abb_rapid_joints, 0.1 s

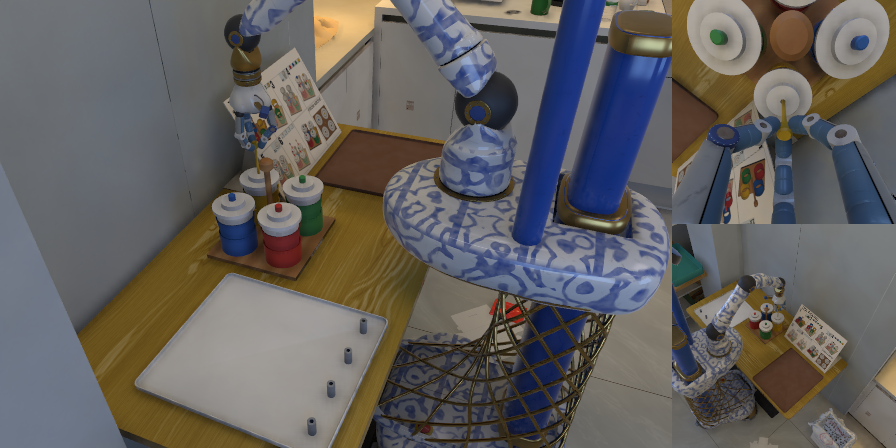R joints 7 36 10 94 -8 50 -12, 562 0 953, 1 -1 -100, 95 32 1, 10, tips 0 -13 146, 12 7 146, -11 6 147. Torso joints 571. Base. Camera -36 970 1558, 30 -74 -60, -93 -37 -1
MoveAbsJ [6.8,36.3,9.8,93.7,-8.0,50.2,-12.5], vmax, fine, tool0;
g_MoveTo 10.2;
Set_thumb [0.0,-12.9,146.3];
Set_index [12.1,6.8,146.4];
Set_middle [-11.0,5.9,146.7];
Set_torso [571.1];
Set_base [0.0,0.0,0.0];

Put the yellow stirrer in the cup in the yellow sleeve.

MoveAbsJ [6.9,37.1,9.7,93.9,-8.2,49.3,-12.5], vmax, fine, tool0;
g_MoveTo 0.0;
Set_thumb [0.0,-1.2,140.3];
Set_index [-3.6,-2.2,137.0];
Set_middle [4.8,-2.8,136.9];
